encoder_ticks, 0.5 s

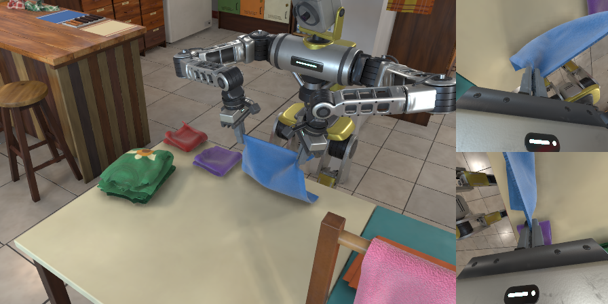R joints 85 29 -77 101 -83 96 -21, 405 -63 999, -12 13 -98, 99 6 -11, 3. L joints 109 47 -107 110 -67 75 17, 394 143 998, -10 -22 -97, -65 -72 23, 4. Torso joints 415. Base. Camera 1286 509 1659, -68 -48 -56, -58 81 1
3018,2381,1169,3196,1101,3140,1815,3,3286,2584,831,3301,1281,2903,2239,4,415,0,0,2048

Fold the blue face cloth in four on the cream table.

2989,2358,1143,3116,1038,3097,1743,0,3233,2552,817,3224,1230,2862,2190,0,415,0,0,2048
